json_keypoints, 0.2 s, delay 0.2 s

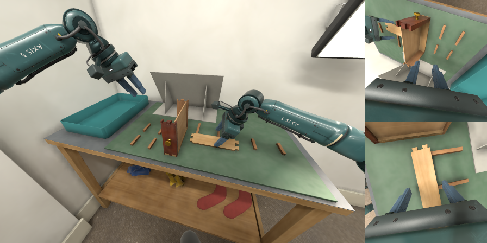R 546 -131 68, 28 30 -91, 95 -21 23, 78. L 543 188 264, 32 -39 -86, 24 91 -33, 32. Base. Camera 119 4 409, 84 4 -53, 5 -100 0
{"right": {"points": [511.6, -166.5, 176.9, 498.9, -120.7, 56.3, 592.3, -140.9, 78.8]}, "left": {"points": [504.6, 235.0, 367.5, 549.5, 211.9, 255.6, 536.9, 163.9, 272.7]}, "base": [0.0, 0.0, 0.000]}

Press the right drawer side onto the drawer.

{"right": {"points": [511.5, -166.4, 177.7, 499.0, -120.7, 57.0, 592.3, -140.9, 79.6]}, "left": {"points": [505.4, 326.4, 368.4, 536.9, 285.1, 257.1, 524.5, 240.9, 282.3]}, "base": [0.0, -0.2, 0.000]}
